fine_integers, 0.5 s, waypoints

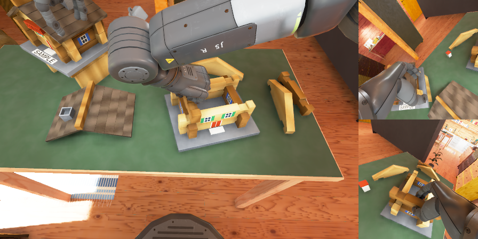R 472 -9 114, 25 7 -97, 26 -97 0, 17, tips 16 32 123, 23 65 125, 7 65 124, -10 43 56, -22 41 51. L 559 258 249, 0 0 -100, -96 29 0, 54, tips 15 -12 125, 24 -81 126, 7 -81 126, -10 -41 66, -21 -39 60. Base. Camera 162 4 457, 55 1 -83, 2 -100 0
47212,-867,11403,-30563,-3971,-4076,1746,1565,3211,12341,2301,6455,12483,680,6458,12444,-1033,4317,5599,-2192,4142,5090,55927,25847,24930,18659,-25220,32,5367,1535,-1227,12455,2402,-8092,12565,660,-8097,12560,-965,-4057,6624,-2139,-3862,5992,0,0,0

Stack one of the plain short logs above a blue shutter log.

47089,-559,9905,-30769,-3903,-4054,221,1871,5712,11342,2193,5157,12083,579,5256,11943,-1047,4346,5584,-2112,4055,5162,55941,25848,24908,18659,-25223,24,5361,1541,-1235,12457,2399,-8110,12566,656,-8102,12556,-967,-4062,6628,-2121,-3859,6000,1,-3,3
